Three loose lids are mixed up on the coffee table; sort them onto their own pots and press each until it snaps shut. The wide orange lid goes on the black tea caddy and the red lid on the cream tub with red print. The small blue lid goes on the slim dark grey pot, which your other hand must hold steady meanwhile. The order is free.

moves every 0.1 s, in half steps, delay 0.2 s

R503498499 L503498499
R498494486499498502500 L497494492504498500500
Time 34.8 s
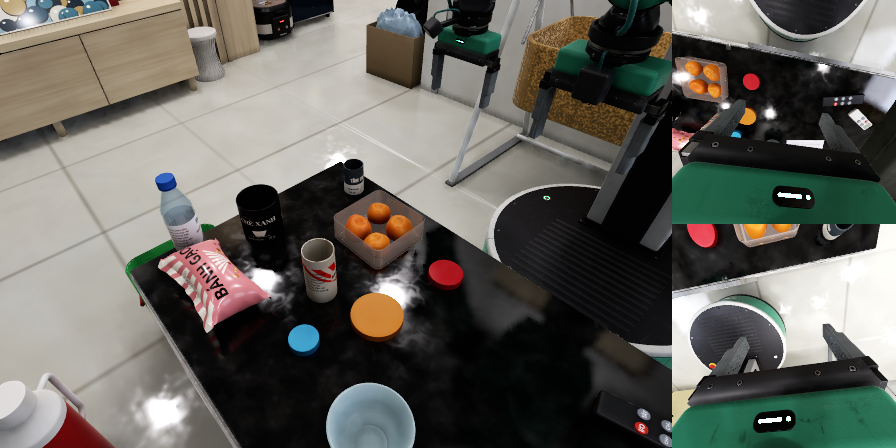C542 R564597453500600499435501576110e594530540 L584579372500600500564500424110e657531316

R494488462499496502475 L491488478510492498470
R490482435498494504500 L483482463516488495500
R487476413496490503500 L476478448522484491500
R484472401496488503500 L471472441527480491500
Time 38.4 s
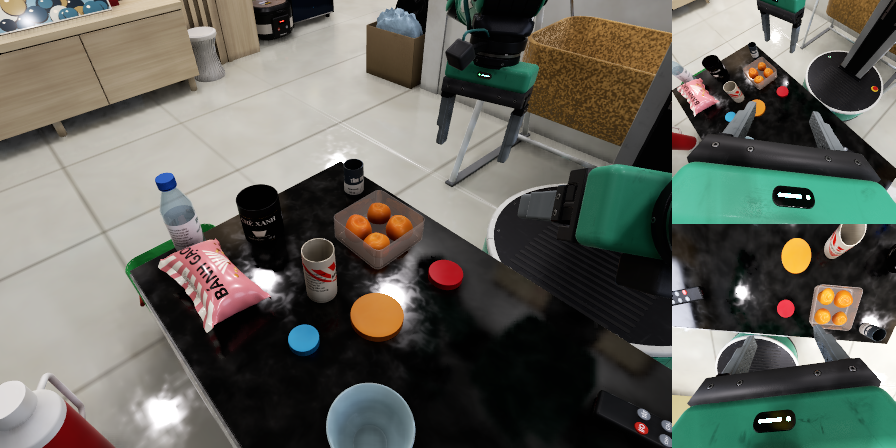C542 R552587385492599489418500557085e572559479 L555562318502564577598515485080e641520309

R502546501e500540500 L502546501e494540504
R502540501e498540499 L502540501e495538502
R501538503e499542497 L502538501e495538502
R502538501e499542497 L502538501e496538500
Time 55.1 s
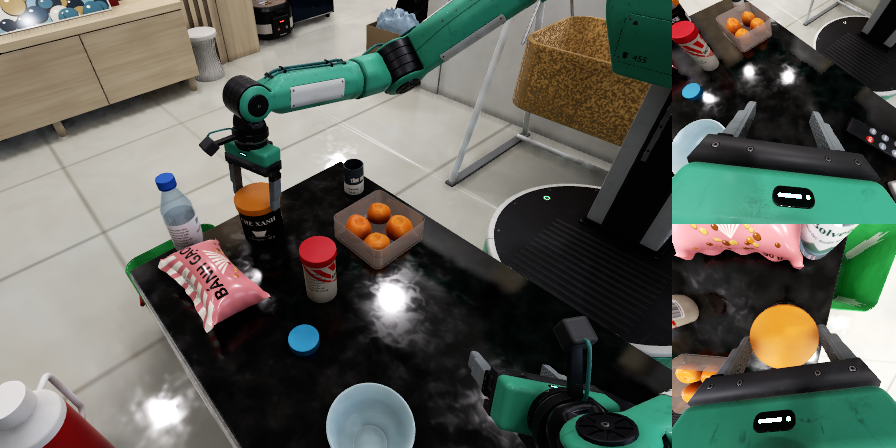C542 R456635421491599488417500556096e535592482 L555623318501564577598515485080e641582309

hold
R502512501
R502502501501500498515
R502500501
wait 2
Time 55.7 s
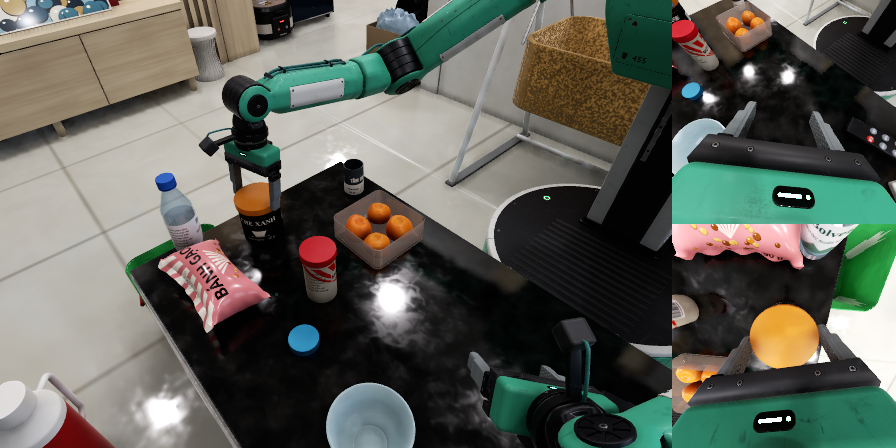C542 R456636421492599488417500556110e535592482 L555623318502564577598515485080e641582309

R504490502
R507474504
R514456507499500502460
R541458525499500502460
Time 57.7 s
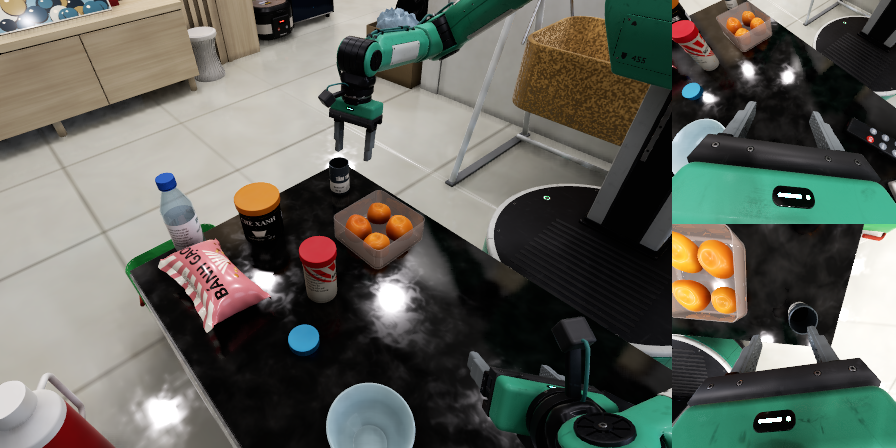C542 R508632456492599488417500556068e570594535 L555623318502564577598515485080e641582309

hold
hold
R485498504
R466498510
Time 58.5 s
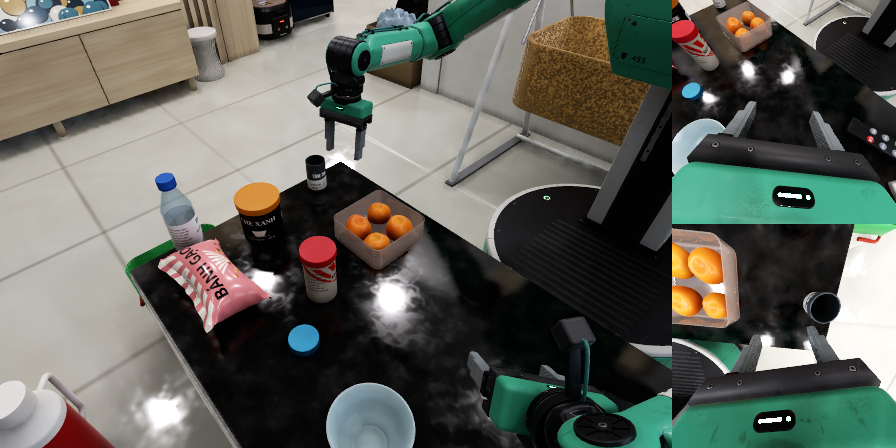C542 R499632458492599488417500556068e564592533 L555623318502564576598515485080e641582309

R451496514
R467496508
R484496505
hold
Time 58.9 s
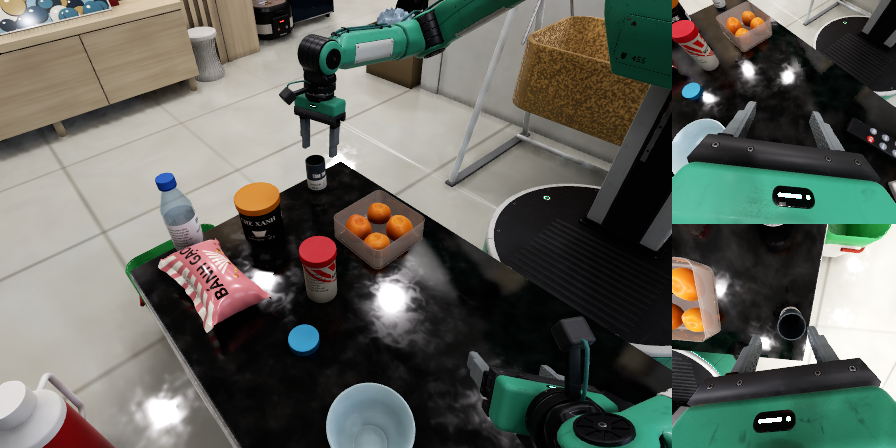C542 R487632461492599488417500556068e559590530 L555623318502564576598515485080e641582309

hold
hold
R501518498
R501538498
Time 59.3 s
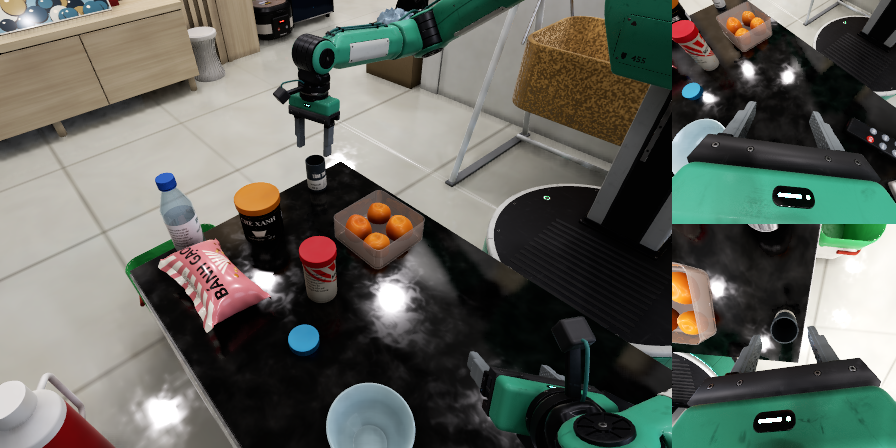C542 R485632462492599488417500556068e559590530 L555623318502564577598515485080e641582309

R500548500
R502550501
R503546499
R502536501
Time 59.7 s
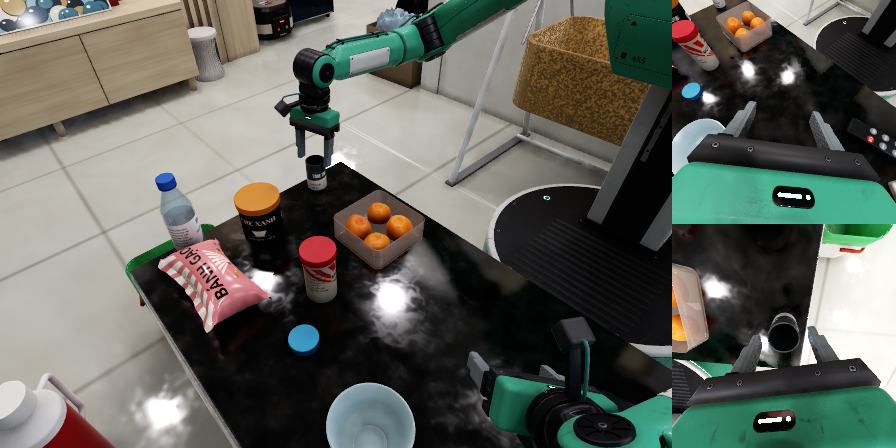C542 R485642462492599488417500556068e561593528 L555623318502564576598515485080e641582309

R502520501
hold
hold
R503496499500500500466
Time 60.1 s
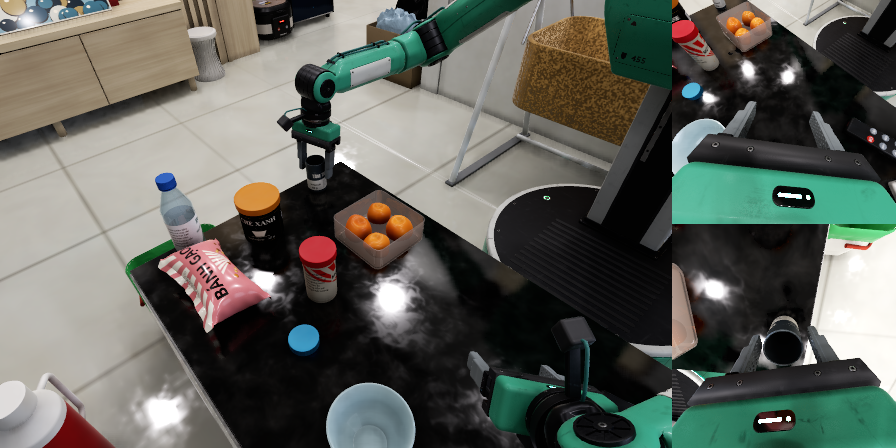C542 R485648462492599488417500556068e562595527 L555623318502564576598515485080e641582309

hold
hold
hold
hold
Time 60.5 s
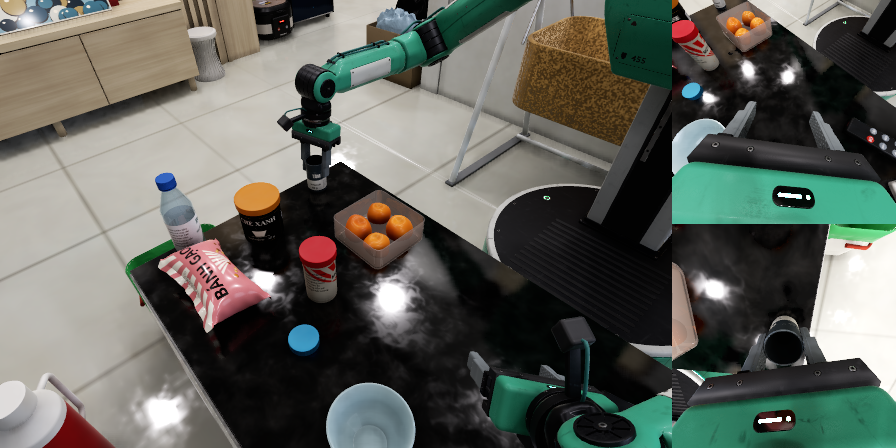C542 R485648462492599488417500556047e562595527 L555623318502564577598515485080e641582309

hold
R507478490e499504493
R515460478
R528450456
R542446438
R547446427
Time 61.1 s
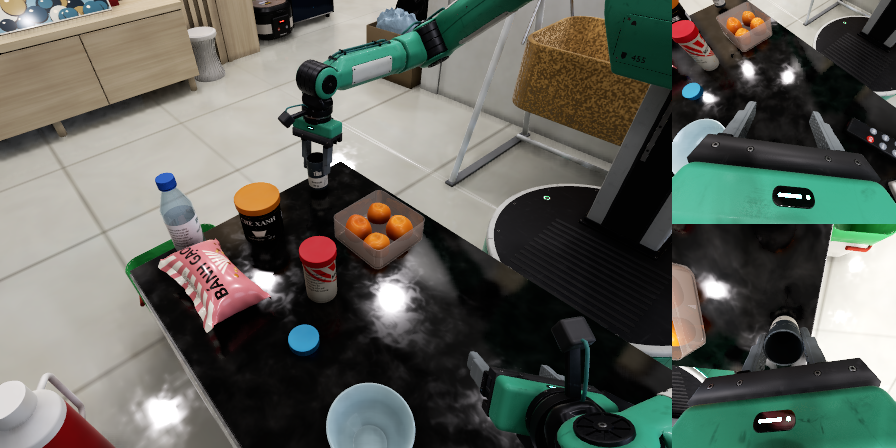C542 R487642458492599488417500556047e561595526 L555623318502564577598515485080e641582309

R549448424
R553452419500500500500
R556460418
R555470416e475514450
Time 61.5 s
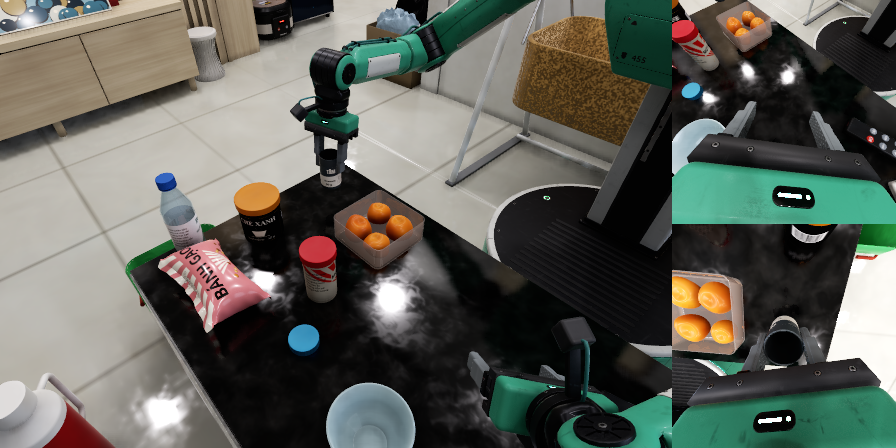C542 R498631442492599489417500556047e558598519 L555623318502564577598515485080e641582309

R556480414e469504454
R556488414e464494456
R557494412e470502447
R558496413e471502441
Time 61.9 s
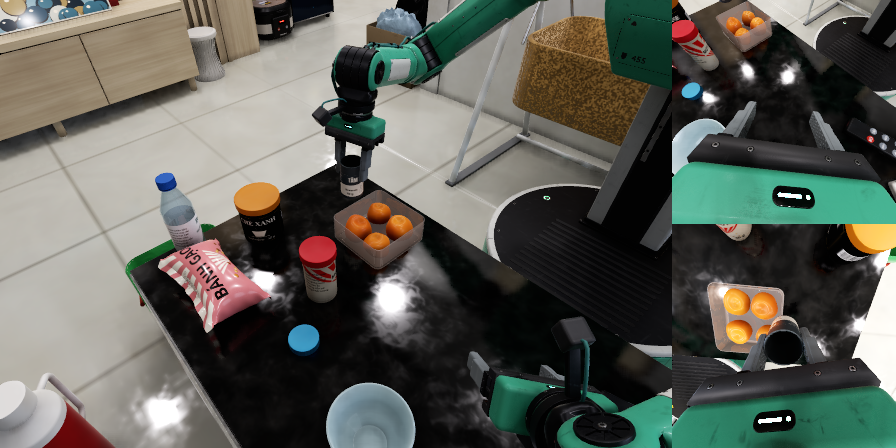C542 R510626423491599489417499556047e551599509 L555623318502564577598515485080e641582309

R558498413e476506435
R557498412e474502430
R557500412e482508422
R556506414
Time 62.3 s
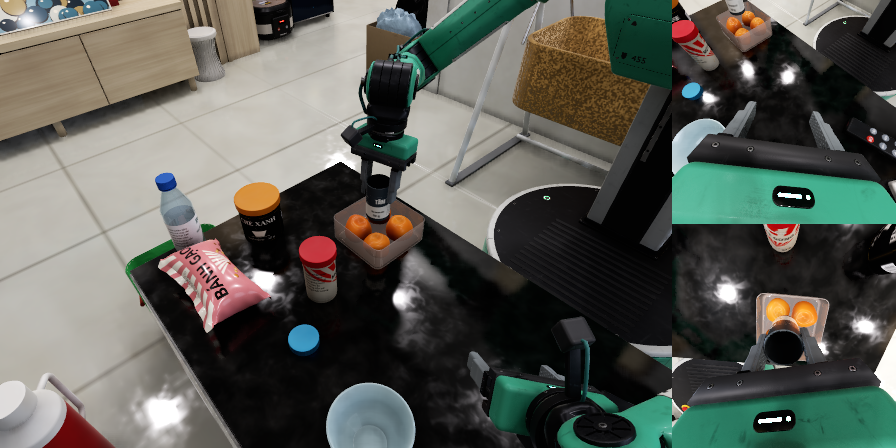C542 R523625404492599489417500556047e546600495 L555623318502564576598515485080e641582309

R557518416
R550540426
R542562438
R534570450
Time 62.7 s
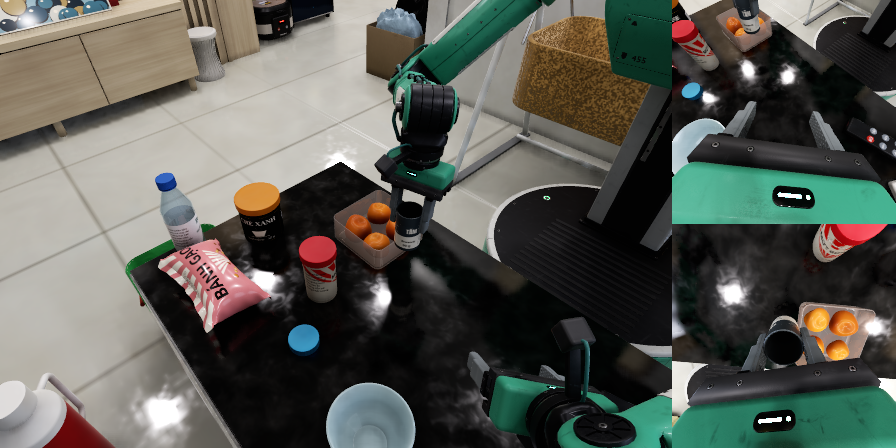C542 R535629385492599489417500556047e548605478 L555623318502564577598515485080e641582309

R527568462
R518556478
R507540490
R503520499
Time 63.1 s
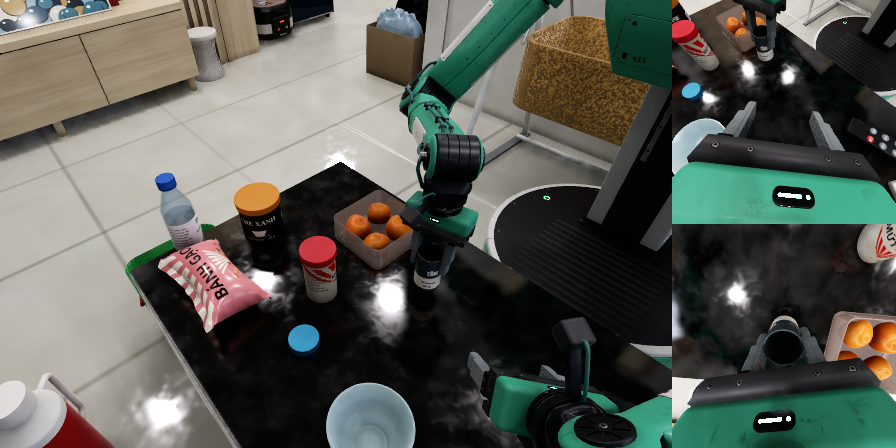C542 R542644375492599489417500556047e553610472 L555623318502564577598515485080e641582309

R502504501
hold
hold
R502504501500500500525
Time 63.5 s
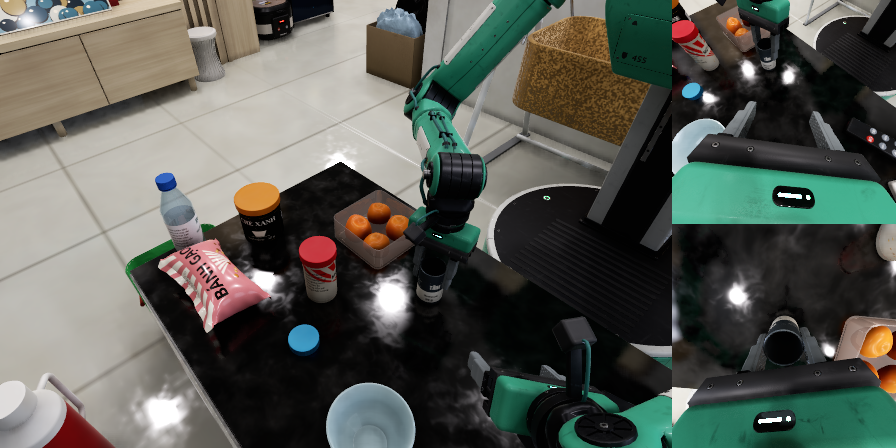C542 R543647374492599488417500556047e554611472 L555623318502564577598515485080e641582309

hold
hold
hold
R501484503 L499502511503498499500
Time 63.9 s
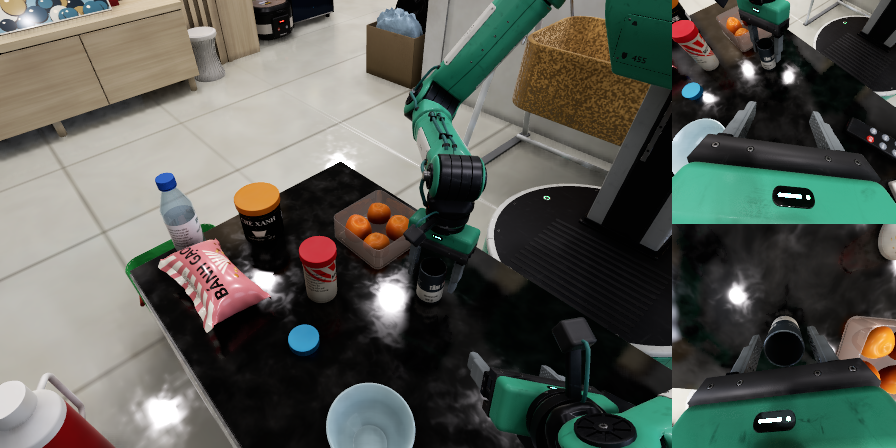C542 R543648374492599488417500556072e554611472 L555623318502564577598515485080e641582309

R501462503 L496512531505494498500
R493442496500502500500 L491526554511490496500
R478430489 L486536573519488494500
R456432481500504500500 L484540583521486493500
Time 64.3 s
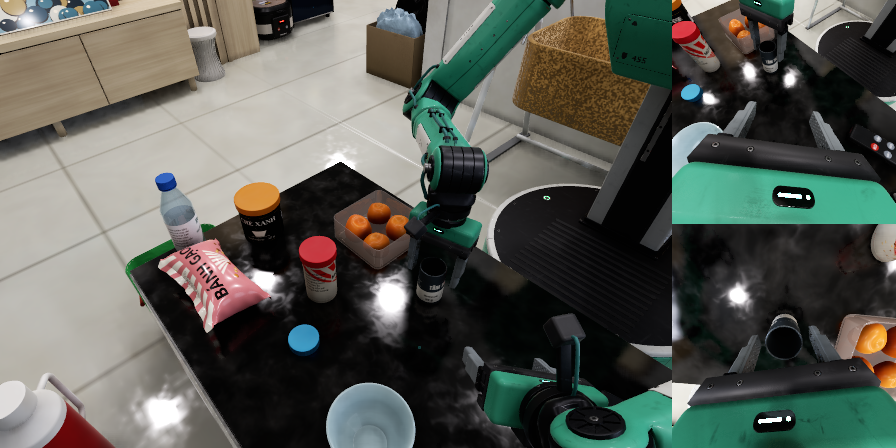C542 R542641374492599488418500557072e553610471 L554626324499561579599514490080e641586312

R429448472500508500500 L483544590521484493500
R417460466500510500500 L483544590521484493500
R413462464500510500500 L483544590521484493500
R411464463500510500500 L482542587521484494500
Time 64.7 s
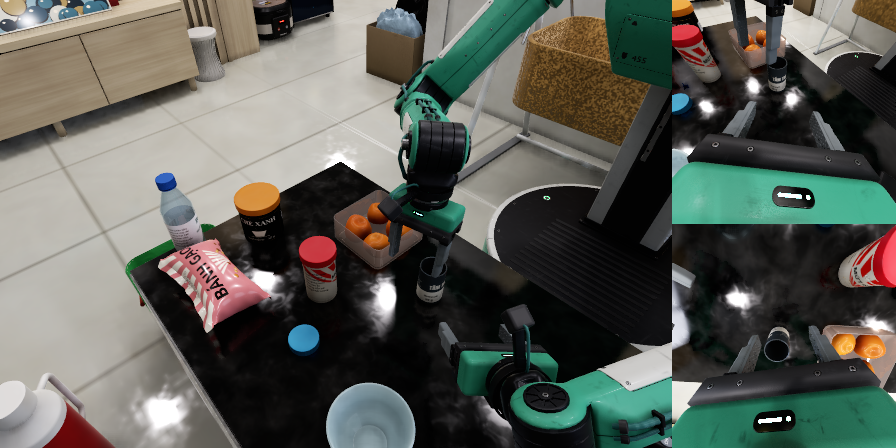C542 R528629368492599489421500561072e546604462 L549636344493547588600508503080e641596322

R410472465499510502500 L484540583519484494500
R410488465499510502500 L485534571516486495500
R413508464499510502500 L490526553513490495500
R420534467501510503500 L496514531508494497500
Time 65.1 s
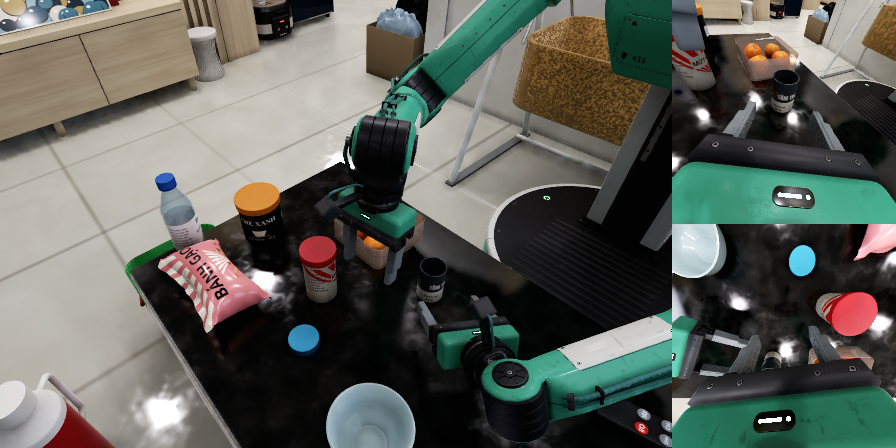C542 R508624360491599490426500567072e540595451 L545645362485534593599502516080e641604334

R432558471499510502500 L500504513
R439572475499510502500
R443574479499510502500
R453564482498508504500
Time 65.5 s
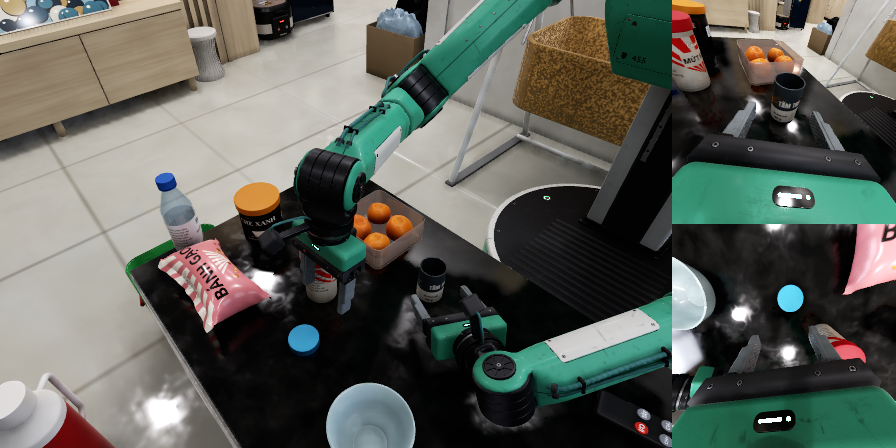C542 R492636353491599491431500572072e540590440 L544647366483531593598500518080e641605337

R466548488498506504500
R481528493501504503500
R495510497
R500500500499500502500
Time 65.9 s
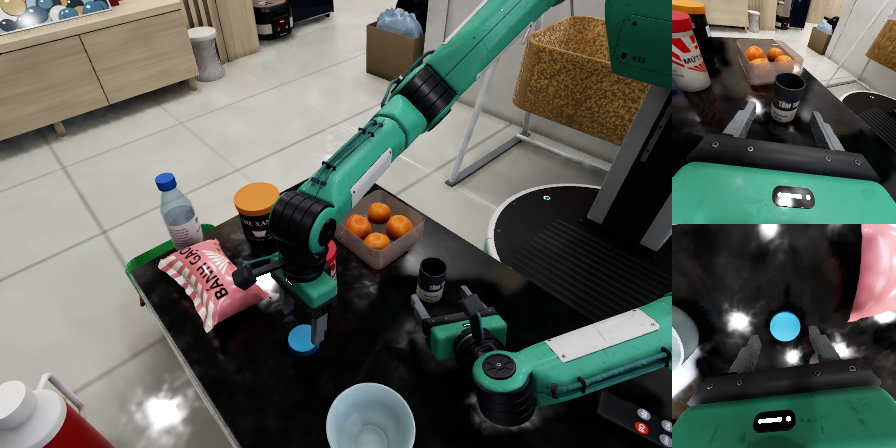C542 R483647349490599491435500576072e541587432 L544647366483531593598500518080e641605337

hold
hold
R502520501 L499508520e494498504
R502542501 L497516538
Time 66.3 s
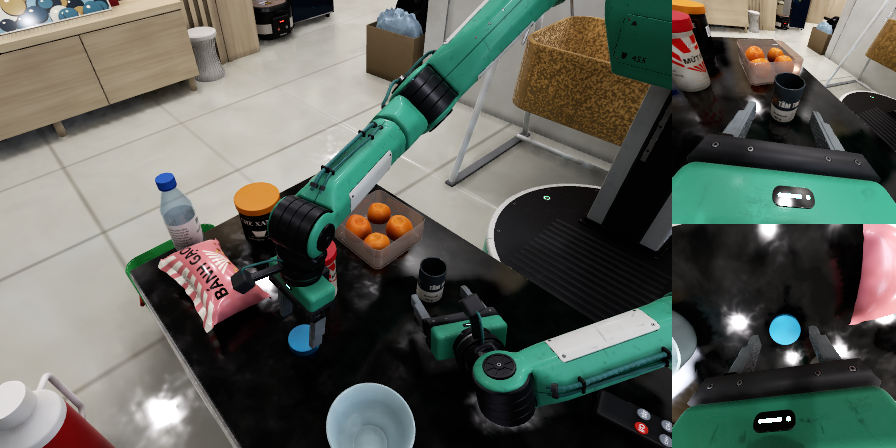C542 R483647349489599491435500576072e541587432 L544647366483531593598500518080e641605337

R502546501 L495518547
R502538501 L494514548
R502522501 L494512544
L495512538
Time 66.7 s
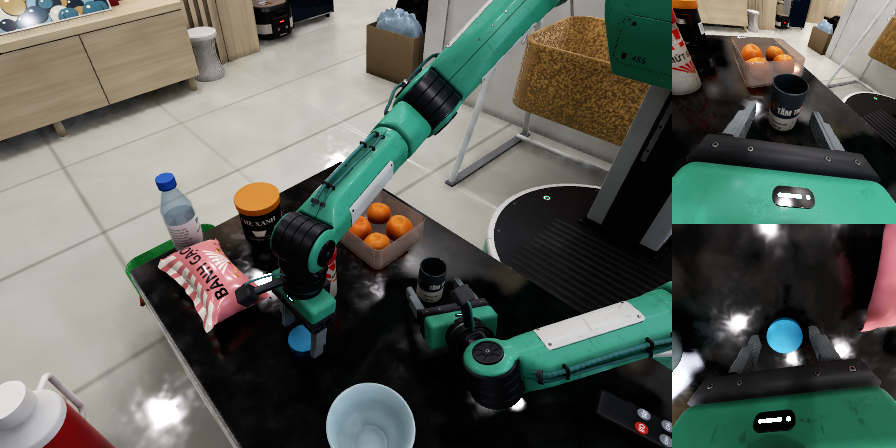C542 R483657349489599491435500576072e543588429 L543651375483531593598500518080e640606341

L497506523
hold
hold
R504496502500500500469 L503498499500500500460
